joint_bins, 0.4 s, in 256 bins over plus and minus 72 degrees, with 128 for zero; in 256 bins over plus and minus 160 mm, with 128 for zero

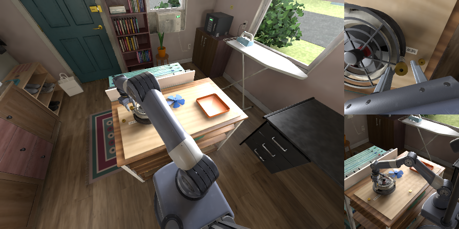R joints -18 62 48 0 70 165, 643 194 164, -1 0 -100, -54 84 1, 45. Torso joints 578. Base. Head -22 52. Camera 12 126 796, 57 -23 -79, -37 -93 0

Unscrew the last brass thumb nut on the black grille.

128 128 128 128 128 128 68 128 128 128 128 128 128
